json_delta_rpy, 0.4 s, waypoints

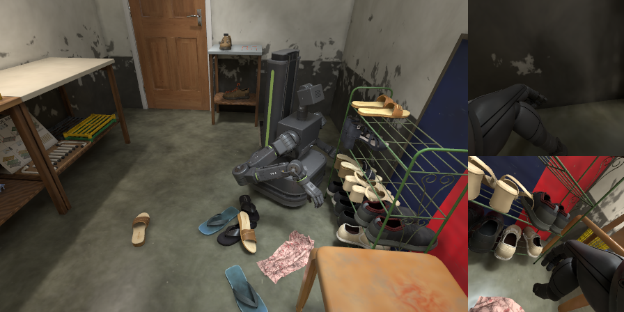R 366 -392 325, 15 6 -99, 99 -5 15, 31, tips 12 17 104, 18 61 105, 4 61 105, -10 62 102, -23 63 92. L 355 369 94, 53 -10 -84, -53 -82 -23, 78, tips 13 7 104, 17 -83 106, 3 -86 105, -11 -86 102, -23 -82 89. Base. Camera 667 -1352 1166, -55 64 -53, 76 65 1

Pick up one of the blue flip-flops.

{"right": {"position": {"x": -5.5, "y": 5.5, "z": 6.6}, "rotation": {"roll": 0.0, "pitch": 1.0, "yaw": -1.0}, "grip": 0.38, "thumb": {"thumb_x": 0.1, "thumb_y": -0.3, "thumb_z": 0.0}, "index": {"index_x": 0.0, "index_y": -0.1, "index_z": 0.0}, "middle": {"middle_x": -0.8, "middle_y": -0.7, "middle_z": -0.2}, "ring": {"ring_x": 0.0, "ring_y": 0.1, "ring_z": 0.0}, "little": {"little_x": 0.1, "little_y": -0.1, "little_z": 0.0}}, "left": {"position": {"x": 0.0, "y": -0.1, "z": 0.0}, "grip": 0.98, "thumb": {"thumb_x": -0.1, "thumb_y": -0.5, "thumb_z": 0.0}, "index": {"index_x": 0.3, "index_y": -3.8, "index_z": -0.8}, "middle": {"middle_x": 0.0, "middle_y": -0.7, "middle_z": 0.5}, "ring": {"ring_x": -0.1, "ring_y": 0.0, "ring_z": 0.0}, "little": {"little_x": -0.8, "little_y": -2.8, "little_z": -1.0}}, "base": {"forward": -0.1, "left": 0.1, "turn_left": 0.0}}
